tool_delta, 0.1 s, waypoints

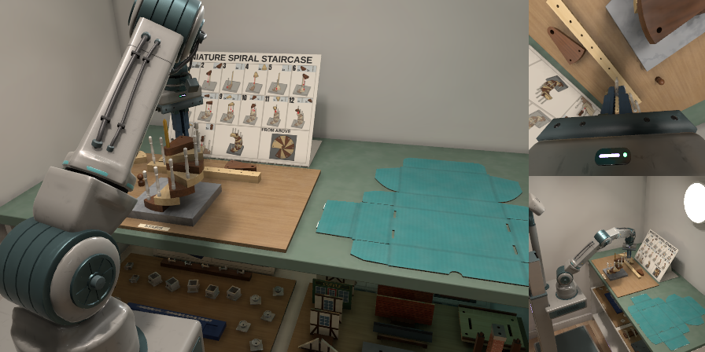R -217 397 1052, 0 100 0, -76 0 -64, 6. Camera 511, -1 44 90, 100 3 0

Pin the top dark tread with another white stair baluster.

R519509439500500520499
